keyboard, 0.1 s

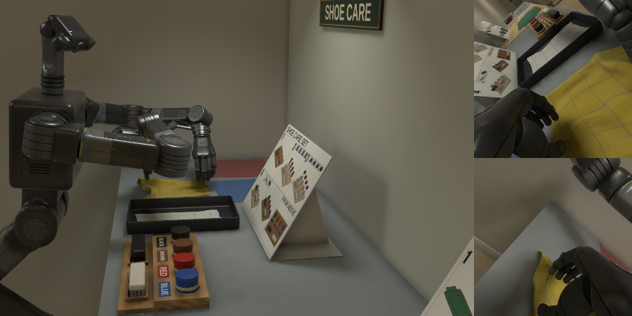R -308 533 1819, -1 100 3, -15 -3 99, 48, tips 15 15 124, 21 79 126, 4 78 125, -13 79 122, -28 81 110. L -130 556 1853, 0 100 -2, -14 2 99, 32, tips 15 -24 124, 21 -70 125, 4 -70 125, -13 -71 122, -27 -73 109. Base. Camera 602, 0 25 97, 100 0 0

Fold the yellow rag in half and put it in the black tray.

R> x1 L> f2 x1
